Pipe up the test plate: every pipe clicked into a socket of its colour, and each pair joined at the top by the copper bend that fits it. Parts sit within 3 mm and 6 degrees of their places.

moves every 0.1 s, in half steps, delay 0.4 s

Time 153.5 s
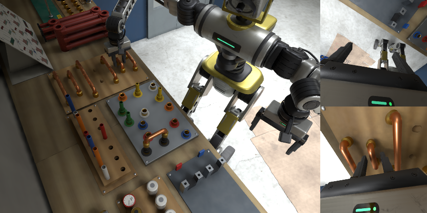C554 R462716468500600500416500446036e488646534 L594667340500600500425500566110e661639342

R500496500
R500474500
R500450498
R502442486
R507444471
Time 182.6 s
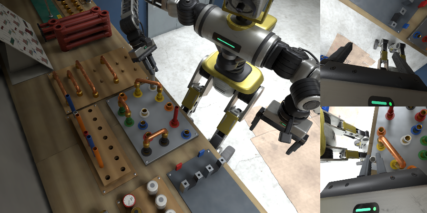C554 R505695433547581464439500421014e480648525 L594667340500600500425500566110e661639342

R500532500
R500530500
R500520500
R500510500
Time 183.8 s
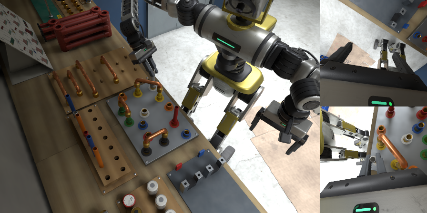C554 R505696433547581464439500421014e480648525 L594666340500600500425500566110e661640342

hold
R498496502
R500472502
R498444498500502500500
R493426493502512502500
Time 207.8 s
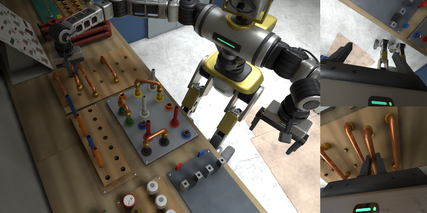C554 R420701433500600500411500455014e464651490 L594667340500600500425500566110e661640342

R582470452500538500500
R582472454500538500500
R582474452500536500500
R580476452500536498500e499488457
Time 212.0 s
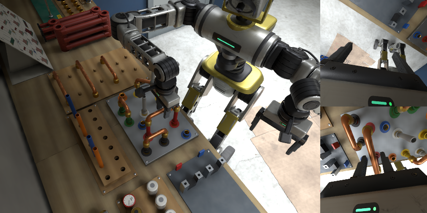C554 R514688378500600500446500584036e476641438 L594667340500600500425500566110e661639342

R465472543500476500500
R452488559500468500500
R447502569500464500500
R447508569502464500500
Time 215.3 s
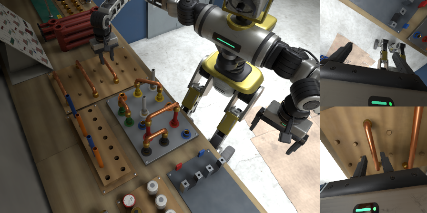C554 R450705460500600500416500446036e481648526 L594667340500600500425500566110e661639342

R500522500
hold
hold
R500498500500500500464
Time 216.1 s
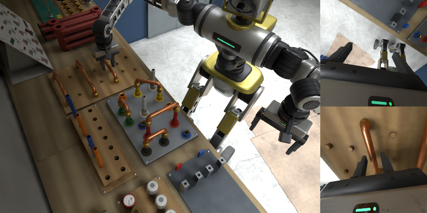C554 R450716460500600500416500446033e480649525 L594667340500600500425500566110e661639342

R500474500
R502448498
R514434490500508500500
R526430476500516500500
R543432460500524500500
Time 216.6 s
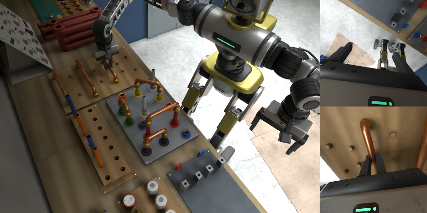C554 R450715460500600500416500446014e480648525 L594667340500600500425500566110e661639342

R559438449500528500500
R566442442500532500500
R570446438500532500500e468494448 Le500500502
R573452437500532498500
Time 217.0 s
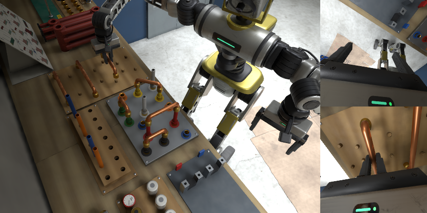C554 R454701457500600500412500453014e479648524 L594667340500600500425500566110e661639342

R573454437500534500500
R573460435500534498500
R575464433500532500500
R575468433500532500500
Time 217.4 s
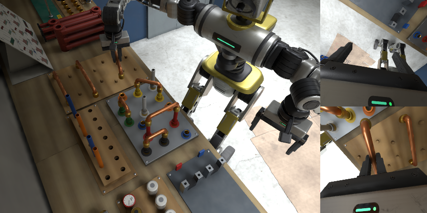C554 R466690446500600500404500472014e474648516 L594667340500600500425500566110e661639342

R575472433498534500500
R570484438498532498500
R561498447500526498500
R540510464500518500500
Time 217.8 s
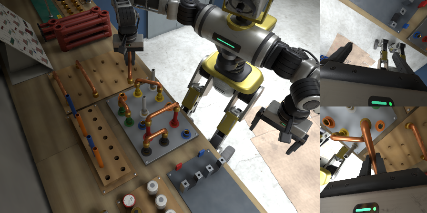C554 R484680430499600501400499498014e465644494 L594667340500600500425500566110e661639342

R521516481498510500500
R509514495e500498498
R502506498
hold
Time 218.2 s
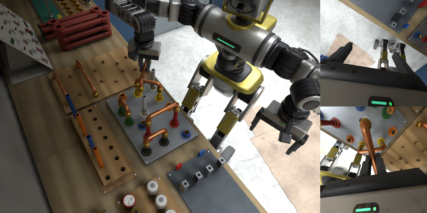C554 R497678419500600501401500517014e464642479 L594667340500600500425500566110e661639342

hold
R498508502
R498516502
R498520502
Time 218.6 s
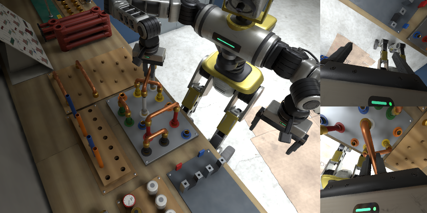C554 R500680416500600500402500522014e464642477 L594667340500600500425500566110e661639342

R500518500
R500518500
R500518500
R500518500
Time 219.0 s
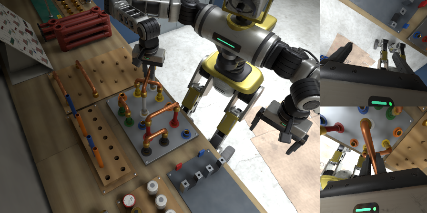C554 R500683416500600500402500521014e464643477 L594667340500600500425500566110e661639342

R500516500
R500510500
hold
hold
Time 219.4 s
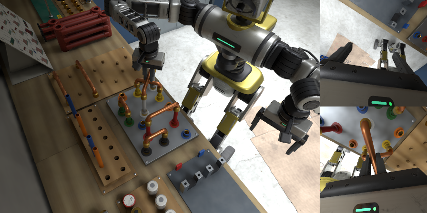C554 R500687416500600500402500521014e464645478 L594667340500600500425500566110e661639342

R500504500500500500522
R500500500
R500496500
R500490500
R500470500
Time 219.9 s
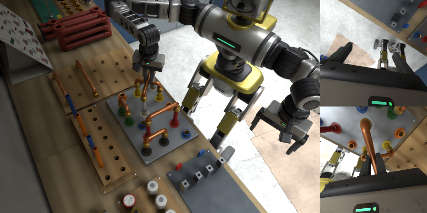C554 R500688416500600500402500521014e464645478 L594667340500600500425500566110e661639342

R499450496
R491444480496504501500
R480450458491510503500
R466458432485516504500
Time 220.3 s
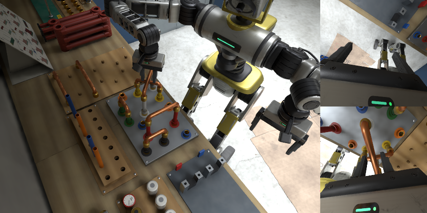C554 R499686416500600500402500521036e464644477 L594667340500600500425500566110e661639342

R456468408481520505500
R451478397479522507500
R449484397478522509500e509488453
R447488397478522511500e511486453
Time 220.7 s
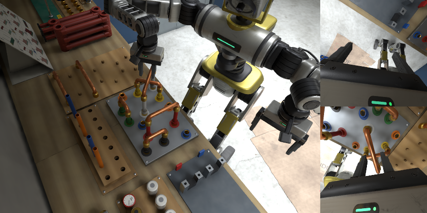C554 R497675410499600495403500526036e464640472 L594667340500600500425500566110e661639342

R448490395478522513500
R448494395478522513500
R448498395478522513500
R446502396480522513500
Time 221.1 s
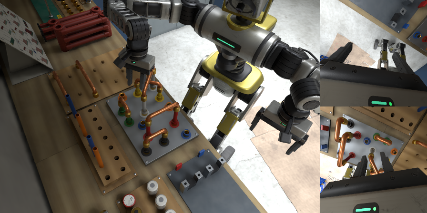C554 R486670389492598481409500541036e466637462 L594667340500600500425500566110e661639342

R446504396480522513500
R446508396479522515500
R447514401481522515500
R452520409483520516500
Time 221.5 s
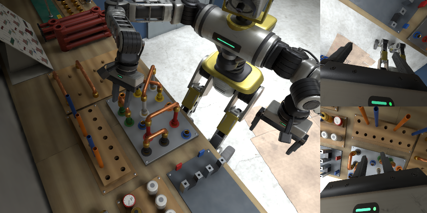C554 R475669366480593469417500555036e470637449 L594667340500600500425500566110e661639342

R460526423486518514500
R472530447490512511500
R484528471493506507500
R494516489
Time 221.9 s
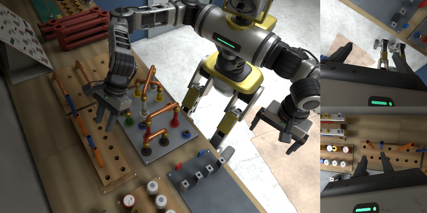C554 R463671345465586462427500568036e478638435 L594667340500600500425500566110e661639342

R498506498
hold
hold
R500518500
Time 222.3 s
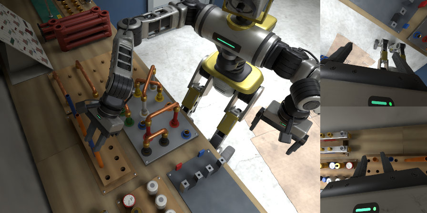C554 R458677336457581460432500574036e483641429 L594667340500600500425500566110e661639342

R500536500
R500544502
R500542502
R500534500
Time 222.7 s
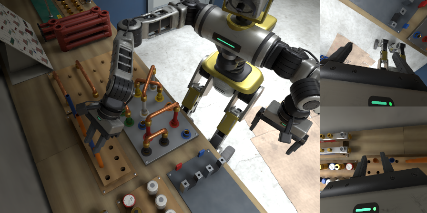C554 R458678335457581460432500573036e482642429 L594667340500600500425500566110e661639342

R500524500
R502512500
R500504500
hold
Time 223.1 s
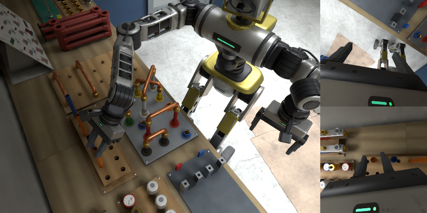C554 R458687336457581460432500574036e482646430 L594667340500600500425500566110e661639342

R500500500500500500464
hold
hold
hold
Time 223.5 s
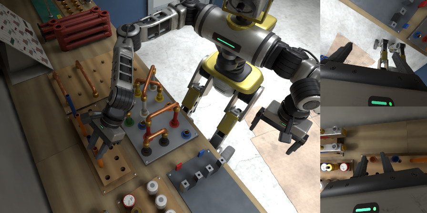C554 R458688336457581460432500574036e481647430 L594667340500600500425500566110e661639342

R500496500
R500474500
R500448500
R502426500
R504418503500498500500
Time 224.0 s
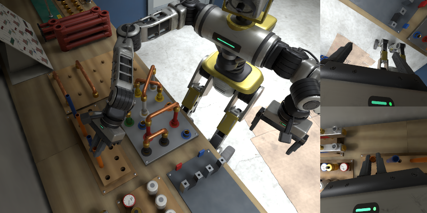C554 R458688336457581460432500574014e481647430 L594667340500600500425500566110e661639342

R514428514502488500500
R526446526500476500500
R536460538500468500500
R543468545500464500500
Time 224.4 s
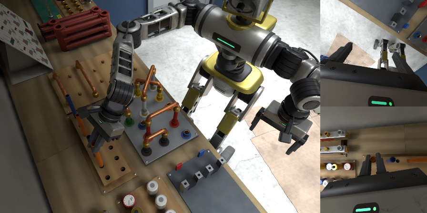C554 R458679336457581460432500573014e482642430 L594667340500600500425500566110e661639342

R549474550500462498500
R550478553500462498500
R552482553502462500500
R552486553502462500500
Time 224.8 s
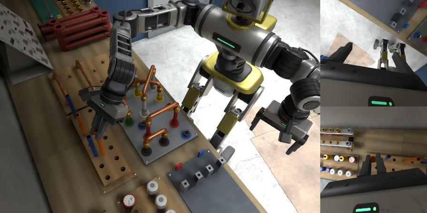C554 R465665342465581453420500560014e475637440 L594667340500600500425500566110e661639342

R552488553500462498500
R554490555500462498500
R554492555500462498500e484504550
R554494555502462500500e486504548
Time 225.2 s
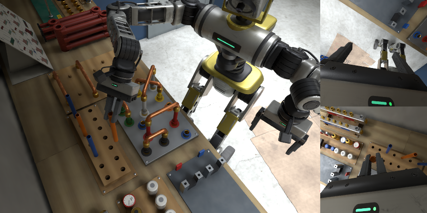C554 R476660353479581445406499535014e469637452 L594667340500600500425500566110e661639342

R554496557502460500500e489508545
R554500557502460498500e491508541
R554500557500462498500e491514541
R554502557500462498500e494512536
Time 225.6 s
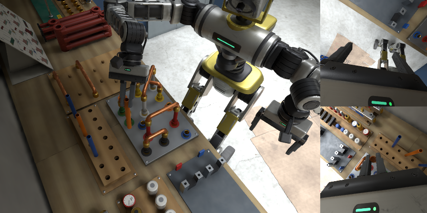C554 R487658365495581441400500508014e466638462 L594666340500600500425500566110e661639342

R554506557500462500500
R552508557500462500500
R551512559500462500500
R551516559502462498500
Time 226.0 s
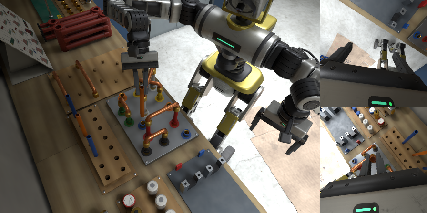C554 R499658377512581442402500479014e464641471 L594667340500600500425500566110e661639342

R550522556502462498500
R548528554500462500500
R545536552500462500500
R539544547500464500500
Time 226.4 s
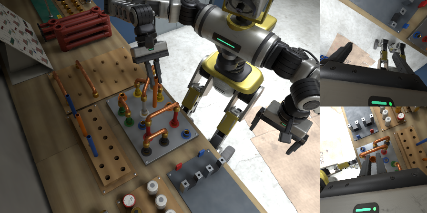C554 R510660390528581448412499453014e464644478 L594667340500600500425500566110e661639342

R529548535500470500500
R519548523500478500500
R508538511502488500500
R504526503502494500500
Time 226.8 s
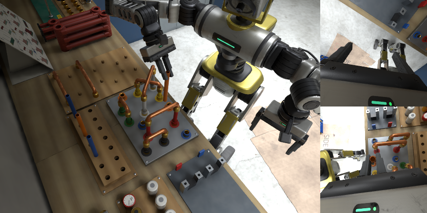C554 R520666401541581458429500430014e464649483 L594667340500600500425500566110e661639342

R502512500500498500500
hold
hold
hold
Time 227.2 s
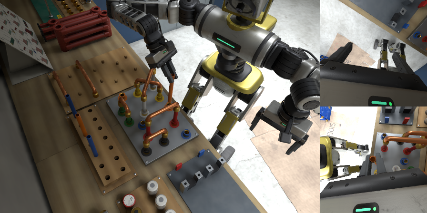C554 R524675405546581464439500421014e464653485 L594667340500600500425500566110e661639342

R498508500
R498518500
R498524500
R500526500e501504508
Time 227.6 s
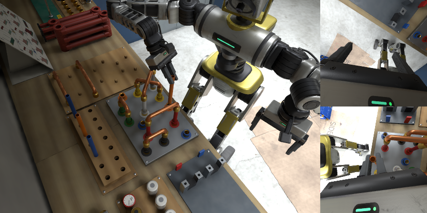C554 R524676405547581464439500420014e464653485 L594667340500600500425500566110e661639342

R500528500e500504510
R498530500
R500528500
R500526500
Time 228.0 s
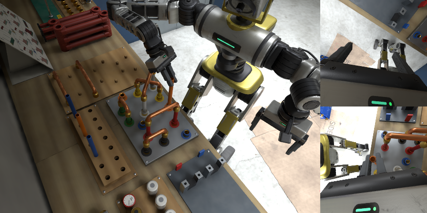C554 R523680405547581464439500420014e464654486 L594667340500600500425500566110e661639342

R500528500
R500534498
R500534498
hold
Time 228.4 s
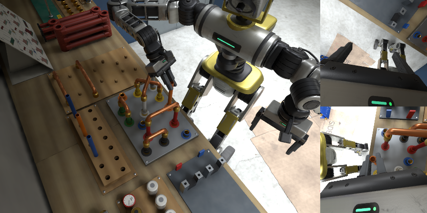C554 R524685405547581464439500421014e465656488 L594666340500600500425500566110e661639342

R500522498
R500510498
R500502500
R500494500
hold
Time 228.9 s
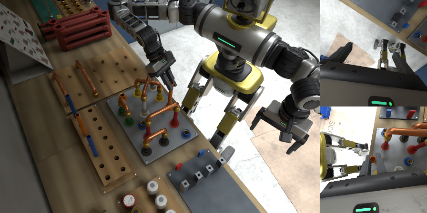C554 R523685405547581464439500421014e465656488 L594667340500600500425500566110e661639342

R500492500
hold
hold
R500496500500500500522
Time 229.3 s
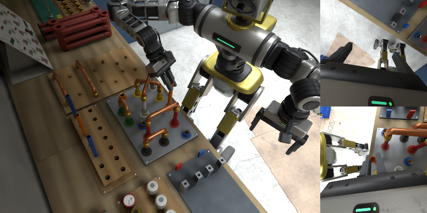C554 R523685405547581464439500420014e465656487 L594667340500600500425500566110e661639342

R500498500
hold
R498496500
R498472500
R498442500500502500500
R489420490502510502500
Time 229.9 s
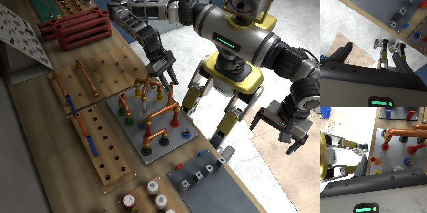C554 R524685405547580464439500420036e465656487 L594666340500600500425500566110e661639342

R475412478502518502500
R456424459502528500500
R436444443502536500500e500468472
R423462433502538502500e500472474
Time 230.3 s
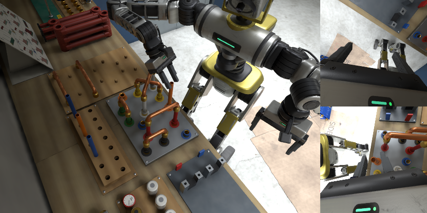C554 R523676405546581463438500421036e464652485 L594667340500600500425500566110e661639342

R420476429502538502500e501480470
R417488426504538503500e502484464
R414496428504538503500
R414504428502540502500
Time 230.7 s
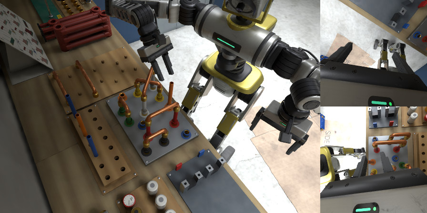C554 R512661395536582456422500437036e464645479 L594667340500600500425500566110e661639342

R416508428502540502500
R416514428502540502500
R416518428502538502500
R416524430504538503500
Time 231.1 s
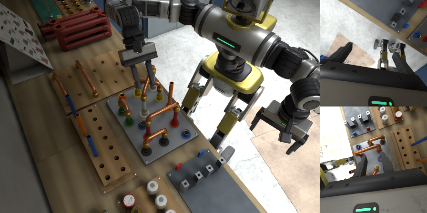C554 R494659380522584450408501461036e464642470 L594667340500600500425500566110e661639342

R418526432504540501500
R420532433502540500500
R421540435502538502500
R430546442502536502500
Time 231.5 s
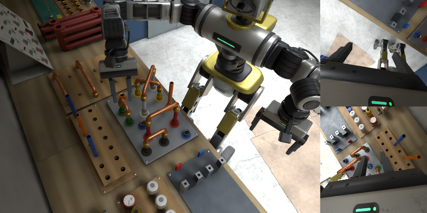C554 R476662365507585447401501488036e466641459 L594667340500600500425500566110e661639342

R444548455502530500500
R464544472502520500500
R482536485500510502500
R493520495
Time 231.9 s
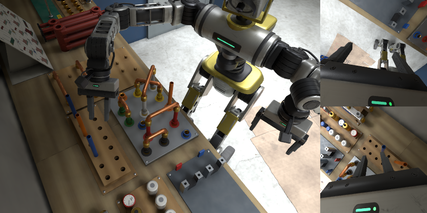C554 R459669351492586450401500517036e471641446 L594667340500600500425500566110e661639342

R498506498500502500500
hold
hold
R502528500
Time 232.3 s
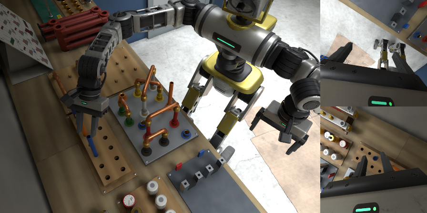C554 R452677346485587452404500530036e473644442 L594667340500600500425500566110e661639342

R502552500
R502558500
R502544500
R502526500
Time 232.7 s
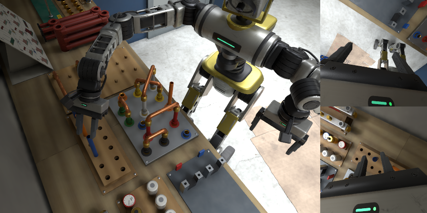C554 R452677346485587452405500530036e473644442 L594667340500600500425500566110e661639342

hold
hold
R500500502500500500464
hold
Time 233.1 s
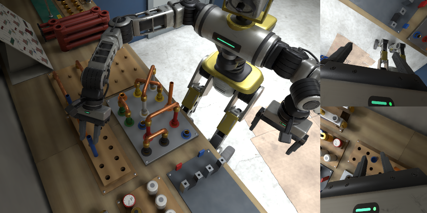C554 R453688346485587453405500530036e473649443 L594667340500600500425500566110e661639342

hold
hold
R500496500
R498472500
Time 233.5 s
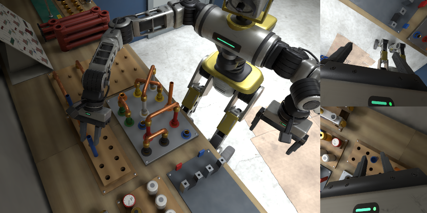C554 R453688346485587452405500530017e473649443 L594667340500600500425500566110e661639342

R500444498
R513424496
R529420494
R554424492
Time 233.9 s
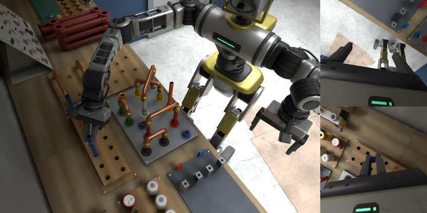C554 R453688346485587453405500530014e473649443 L594667340500600500425500566110e661639342

R577432490
R590444492
R597454499
R600464508
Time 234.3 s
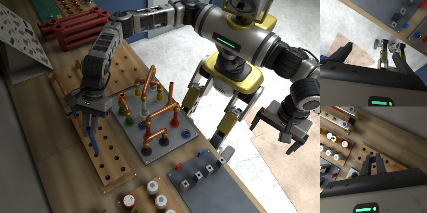C554 R459670345485587452405500530014e474640441 L594667340500600500425500566110e661639342

R603470514e508472499
R602476522
R601482530
R599488538
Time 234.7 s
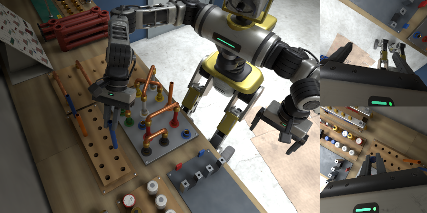C554 R479660345485587452405500530014e477634439 L594667340500600500425500566110e661639342

R599490542
R596494546
R595500549
R593506553
